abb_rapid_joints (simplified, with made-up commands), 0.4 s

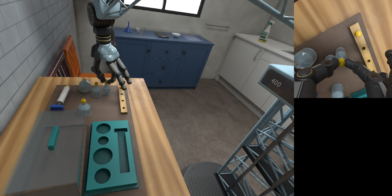R joints -5 71 -56 82 60 65 143, 743 -337 98, -7 3 -100, -91 42 7, 9, tips 0 -20 175, 30 103 172, 0 12 178, -30 103 172. Torso joints 637. Camera 683 320 486, -18 -79 -59, -98 12 14
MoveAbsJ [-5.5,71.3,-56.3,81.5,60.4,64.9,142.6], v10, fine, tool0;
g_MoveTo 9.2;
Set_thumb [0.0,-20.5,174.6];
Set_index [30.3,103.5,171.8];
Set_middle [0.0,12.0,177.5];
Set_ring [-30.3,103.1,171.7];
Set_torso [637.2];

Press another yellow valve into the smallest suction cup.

MoveAbsJ [-5.1,72.2,-55.6,81.1,60.8,64.3,142.6], v30, fine, tool0;
g_MoveTo 0.0;
Set_thumb [0.0,8.6,160.6];
Set_index [30.3,100.6,173.2];
Set_middle [0.0,-33.8,146.5];
Set_ring [-30.3,100.5,172.9];
